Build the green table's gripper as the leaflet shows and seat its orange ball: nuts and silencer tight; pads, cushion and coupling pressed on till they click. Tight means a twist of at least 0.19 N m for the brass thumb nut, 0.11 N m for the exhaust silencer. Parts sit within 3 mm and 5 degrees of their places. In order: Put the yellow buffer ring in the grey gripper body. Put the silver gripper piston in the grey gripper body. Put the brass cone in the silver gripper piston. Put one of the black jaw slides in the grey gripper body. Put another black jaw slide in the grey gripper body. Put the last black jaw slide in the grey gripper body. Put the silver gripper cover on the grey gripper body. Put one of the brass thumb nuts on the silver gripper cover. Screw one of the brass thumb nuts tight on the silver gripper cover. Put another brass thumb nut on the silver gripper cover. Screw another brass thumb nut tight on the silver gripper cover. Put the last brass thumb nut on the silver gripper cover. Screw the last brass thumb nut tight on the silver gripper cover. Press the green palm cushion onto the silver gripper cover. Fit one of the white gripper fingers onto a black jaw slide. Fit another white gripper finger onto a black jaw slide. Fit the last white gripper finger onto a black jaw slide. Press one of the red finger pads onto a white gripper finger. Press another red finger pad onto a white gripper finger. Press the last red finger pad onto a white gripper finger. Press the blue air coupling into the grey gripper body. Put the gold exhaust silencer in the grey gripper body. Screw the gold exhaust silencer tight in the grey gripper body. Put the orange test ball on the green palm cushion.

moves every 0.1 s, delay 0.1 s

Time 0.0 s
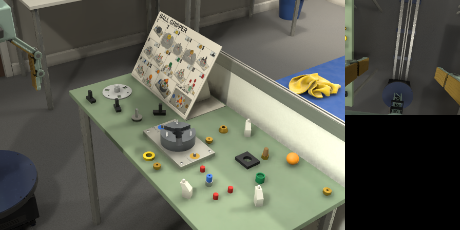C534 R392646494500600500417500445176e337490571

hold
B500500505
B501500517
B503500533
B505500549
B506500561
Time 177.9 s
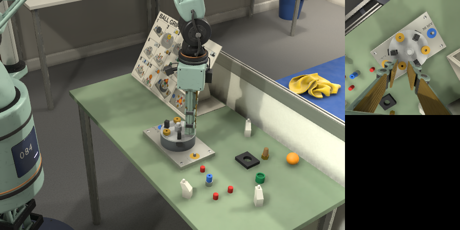C534 R516707555500600500510500599029e479511550

hold
R500500500500500500484
hold
hold
hold
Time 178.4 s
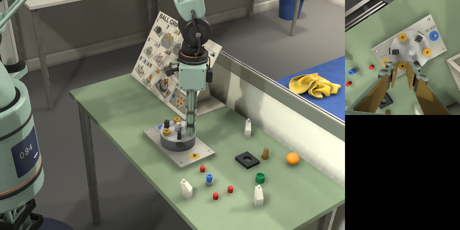C534 R516707555500600500507500600024e478511550

hold
hold
R501500500500518500500
R501500500500535500500
R501500500500542500500
R500500500500542499500
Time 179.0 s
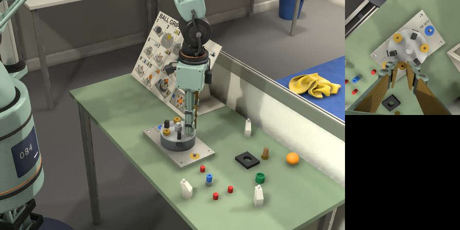C534 R516707555499600500531500595023e479511550

R500500500500543499500
R500500500500543500500
R500500500501542501500
R500500500501542500500
R500500500499542499500
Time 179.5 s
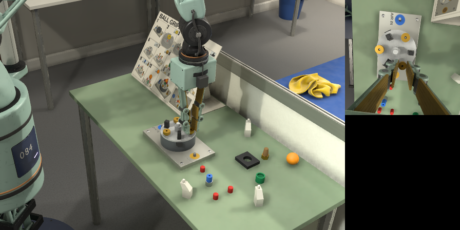C534 R516707555499600501589500546023e479511549

R500500500499542500500
R500500500501542500500
R500500500502543500500
R500500500499543500500
R500500500498542501500
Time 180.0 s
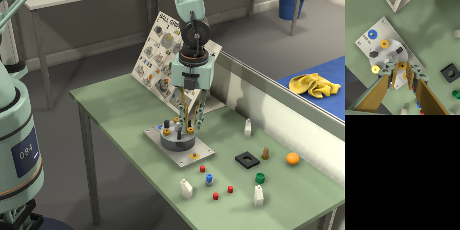C534 R517707555500600502595500470023e479511548

R500500500501542500500
R500500500502543499500
R500500500500543500500
R500500500499542501500
R500500500500542500500
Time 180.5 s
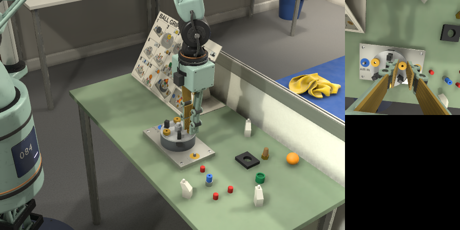C534 R517707555500600500547500412023e479511549

R499500501501542499500
R500500501500542500500
R500500500500542501500
R500500500500542500500
R500500500500542500500
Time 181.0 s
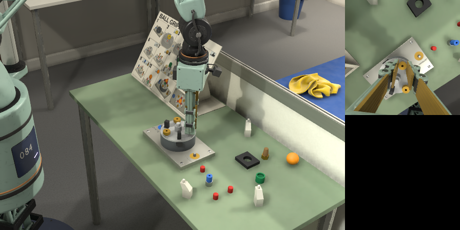C534 R517707555500600500472500404023e479511550

R500500501500542500500
R500500501501543500500
R500500501500542500500
R500500501500542500500
R500500501501542500500
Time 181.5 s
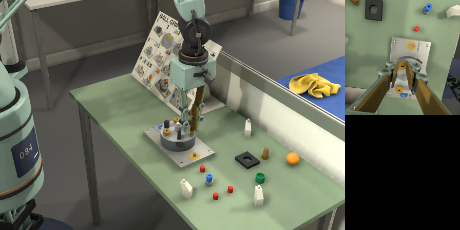C534 R517707555500600499412500452023e479511550

R500500501501542500500
R500500501500542500500
R500500501499542499500
R500500501501542499500
R500500501502542499500
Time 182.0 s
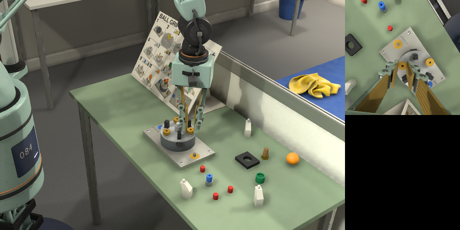C534 R516707555500600498404501527023e479511551

R500500501501542500500
R500500501499542501500
R500500501500542500500
R500500501501533499510
R500500501501516500506
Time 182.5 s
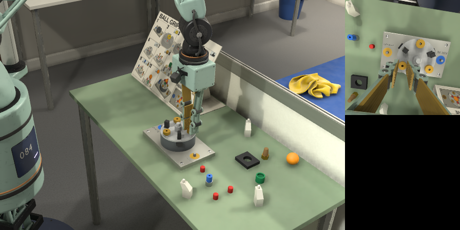C534 R516707555500600500451500587023e479511550

hold
R500500500500500500500
hold
hold
R500500500500490500500
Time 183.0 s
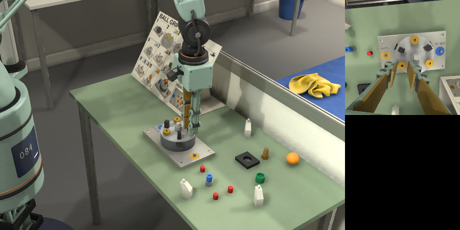C534 R516707555500600500464500593029e479511550

R500500500500474500500
R500500500500462500500
R500500500500458500500
R500500500500457500500
R500500500500458500500
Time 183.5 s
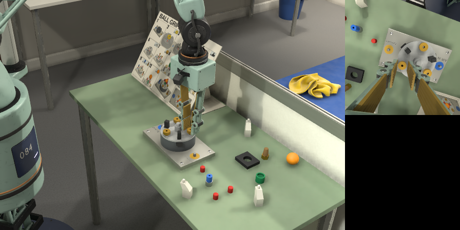C534 R516707555500600500425500566029e479511550

R501500500500458500500
R500500500500458500500
R500500500500458500500
R500500500500458500500
R500500500500458500500
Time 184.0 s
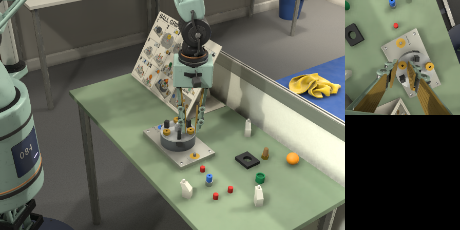C534 R516707555500600500400500494029e479511549

R500500500500458500500
R500500500500458500500
R500500500500458500500
R500500500500458500500
R500500500500458500500
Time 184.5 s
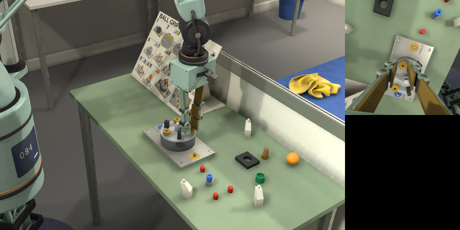C534 R516707555500600500433500426029e479511549

R500500500500458500500
R500500500500458500500
R500500500500458500500
R500500500500458500500
R500500500500458500500
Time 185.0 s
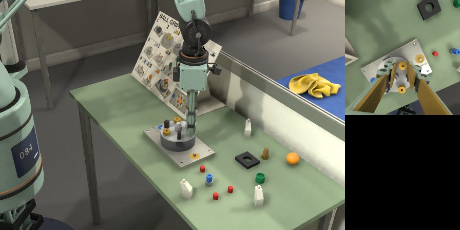C534 R517707555500600500504500400029e479511549

R500500500500458499500
R500500500500458499500
R500500500500458500500
R500500500499458500500
R500500500499458500500
